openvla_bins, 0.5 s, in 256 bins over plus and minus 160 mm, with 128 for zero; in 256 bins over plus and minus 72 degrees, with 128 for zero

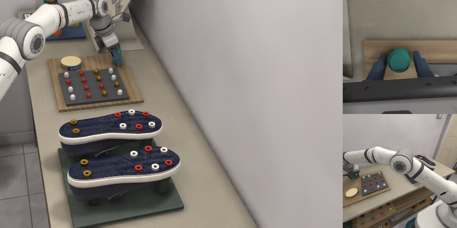R -202 -207 1652, 24 68 69, 39 59 -71, 49. Base. Camera 1663, 10 -79 -60

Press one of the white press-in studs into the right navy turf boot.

128 97 94 128 128 128 114 128 128 128
